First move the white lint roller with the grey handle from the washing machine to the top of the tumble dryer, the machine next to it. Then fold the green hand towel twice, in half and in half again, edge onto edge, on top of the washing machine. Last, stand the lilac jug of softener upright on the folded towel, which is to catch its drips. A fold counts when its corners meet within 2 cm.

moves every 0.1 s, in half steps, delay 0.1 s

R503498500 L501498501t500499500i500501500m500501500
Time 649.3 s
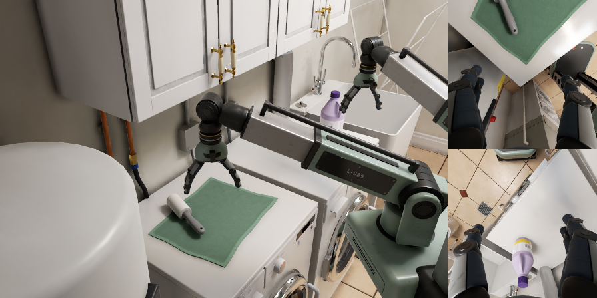C530 R634659612500600500401500486126t500425646i512574647m488574647e645606591 L491663488500600500599500514126t500575645i512426647m488426647e514610484

R520498500500504500500 L501512501501498501500t500488500i500512500m500512500
R548498500500508500500 L503536503501494501500i500512500m500512500
R583500498500514500500 L504570507503488503500t500489500i500511500m500511500
R613500497500520500500 L501600513504484504500t500492499i500511499m500511499
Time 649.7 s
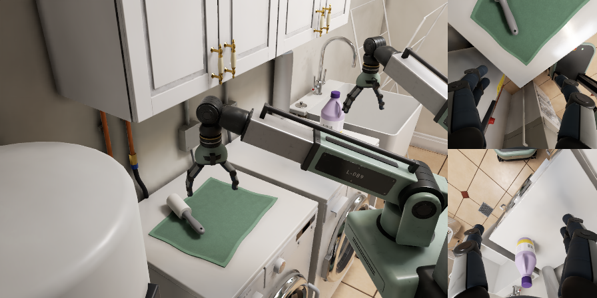C530 R638659612500600500401500489126t500425646i512574647m488574647e647606591 L491667488500600500599500516110t500564646i512437647m488437647e515612484

R632498493500524500500 L493620527507478507500t500494500i500511500m500511500
R640498490500526500500 L482628541510476507500t500494500i500504500m500504500
R643498487500526500500 L466624559510474507500t500494500i500504500m500504500
R643500484500526500500 L452612576510474507500t500500501i500503500m500503500
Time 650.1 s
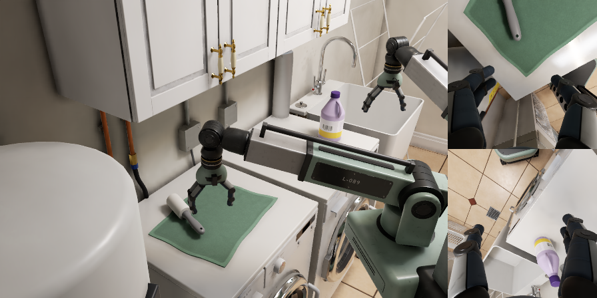C530 R659659611500600500400500502126t500425646i512574647m488574647e665607589 L489687493496600504596502528093t500557646i512446647m488446647e516627485

R641500480499526499500 L438592593508474508500t500491501i500513500m500513500
R639500477499526499500 L427572605507476507500t500498500i500502500m500502500
R623498479499522499500 L418550613508478506500t500499499i500501500m500501500
R602498480500518500500 L414532618508480506500t500501499i500495500m500495500
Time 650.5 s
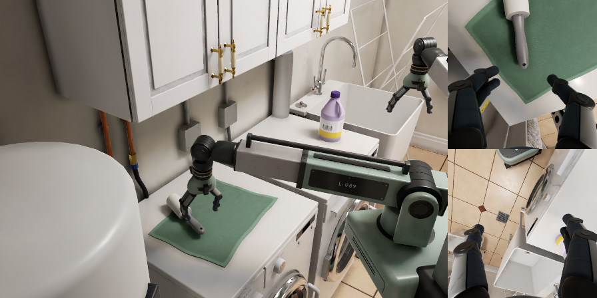C530 R682660608500600500402500517126t500425646i512574647m488574647e685607585 L478702508492599508591504542081t500551646i512453647m488453647e509642495

R568498486500512500500 L414516615508482506500
R537500491 L418508608507484504500
L431504592506488503500
L445502572503490503500
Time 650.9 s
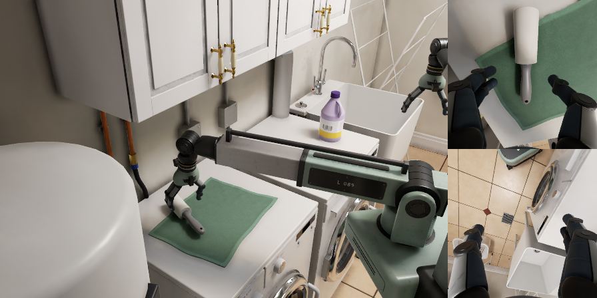C530 R693659605499600500403499524126t500425646i512574647m488574647e696607582 L464706527489599511586504551086t500552646i512449647m488449647e496646510

L466500548503494503500
hold
hold
hold
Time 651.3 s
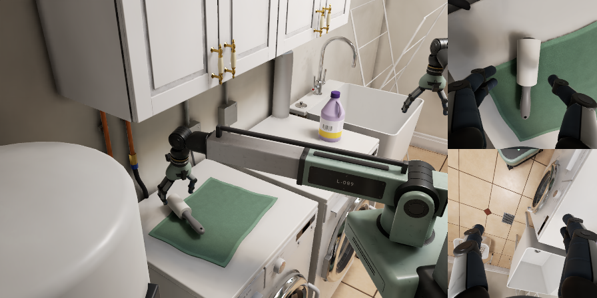C530 R693660605500600500403500524126t500425646i512574647m488574647e696608582 L458706535488599512584504554086t500552646i512449647m488449647e489646519

hold
L500498500
hold
R503498500 L500496500
R504498501
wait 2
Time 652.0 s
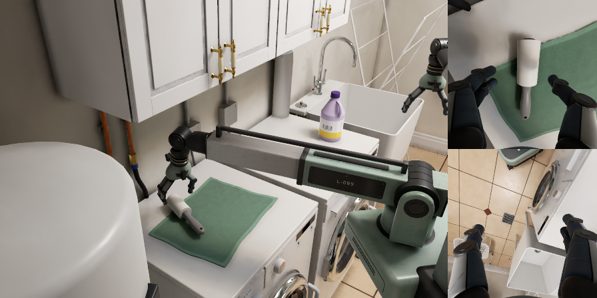C530 R693659605500600500403500524126t500425646i512574647m488574647e696607582 L458706535487598512584504554086t500552646i512449647m488449647e489646519

hold
L501500501t500497500i500501500m500501500
L503518506501500499500t500493500i500505500m500505500
L506540511503498497500
R500498500 L507560513504498496500t500496500i500505500m500505500
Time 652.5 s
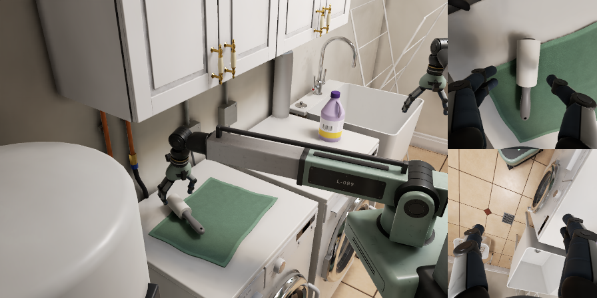C530 R694659605500600500403500524126t500425646i512574647m488574647e696607582 L458708535488598512584504554080t500548646i512451647m488451647e489647519

L507568513504498496500t500499500i500505500m500505500
L506566508503498497500i500505500m500505500
L504556504t500503500i500501500m500501500
L503536503t500493500i500507500m500507500
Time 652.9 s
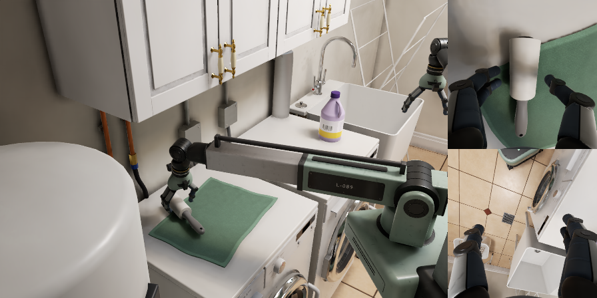C530 R693659605500600500403500524126t500425646i512574647m488574647e696607582 L459719537490598514583501555072t500546646i512457647m488457647e488656519

Lt500497500i500502500m500502500
Lt500496500i500501500m500501500
hold
hold
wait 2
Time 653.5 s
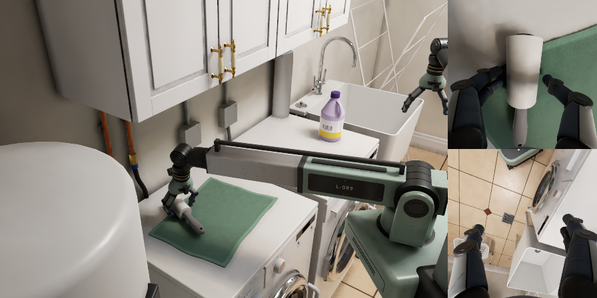C530 R693659605500600500403500524126t500425646i512574647m488574647e696607582 L459722538490598514583501555067t500543646i512459647m488459647e489660520

L503496500
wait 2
Lt500495500i500505500m500505500
hold
Lt500495500i500505500m500505500
Lt500495500i500505500m500505500
Lt500495500i500505500m500505500
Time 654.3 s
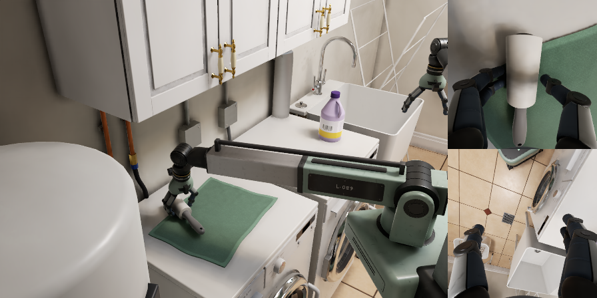C530 R693659605500600500403500524126t500425646i512574647m488574647e696607582 L459722538490598514583501555058t500539646i512463647m488463647e489660520

Lt500495500i500505500m500505500
Lt500495500i500505500m500505500
Lt500495500i500505500m500505500
Lt500497499i500502499m500502499
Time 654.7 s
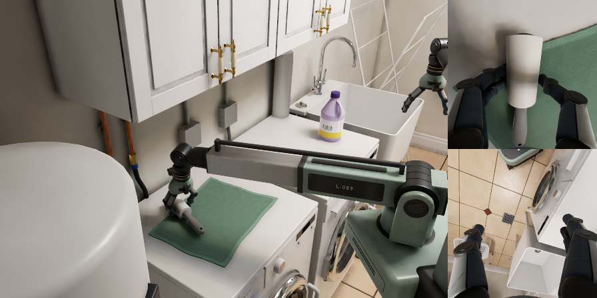C530 R693659605500600500403500524126t500425646i512574647m488574647e696607582 L459722538490598514583501555048t500533646i512468647m488468647e489660519

Lt500491498i500506499m500506499
Lt500485496i500511497m500511497
Lt500484495i500512497m500512497
L500488500501500499500t500484496i500513497m500513497
L500472500
L500452500
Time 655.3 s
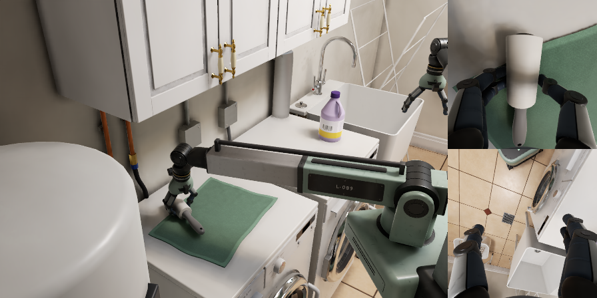C530 R693659605500600500403500524126t500425646i512574647m488574647e696607582 L459722538490598514583500555046t500532645i512469646m488469646e489660519

L503440500
L503436500
L503440500
L501456501
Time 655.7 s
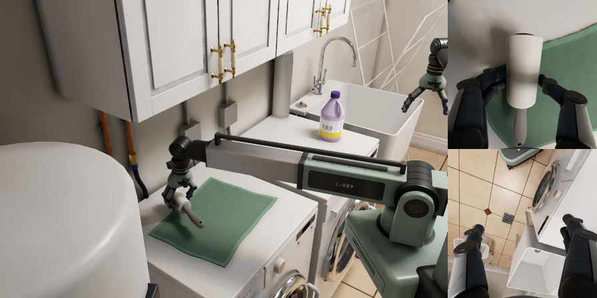C530 R693659605500600500403500524126t500425646i512574647m488574647e696607582 L459714538490598515583500555046t500532645i512469646m488469646e488653519

L500472500
hold
hold
hold
